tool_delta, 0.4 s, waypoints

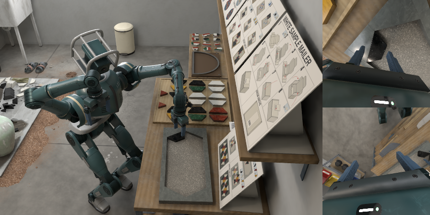R -317 970 1192, 0 100 0, 60 0 80, 110. L 70 1229 1369, 0 100 0, 50 0 -86, 63. Base. Camera 2130, -2 61 79, 100 3 0

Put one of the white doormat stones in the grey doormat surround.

R500500500 L581456488500500448500 B500500500
